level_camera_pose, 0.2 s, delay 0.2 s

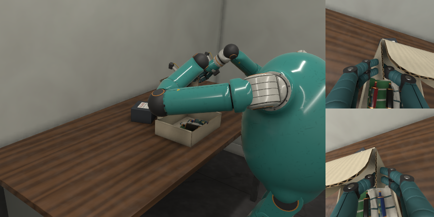R 185 480 1588, -61 71 36, 67 22 71, 0, tips 0 -8 145, 12 8 147, -12 9 147. L 40 480 1394, -51 71 49, 51 -21 84, 0, tips 0 7 145, 12 -10 146, -12 -9 146. Base. Camera 704, 1 38 93, 100 -3 0
R546620647439571536567522571000t500500500i500500500m500500500 L510620599449571549551479584000t500500500i500500500m500500500 B500500500

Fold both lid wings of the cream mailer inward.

R545620646442571540574525562000t500506498i500494498m500494498 L511620600445571544540477589000t500495498i500505499m500505499
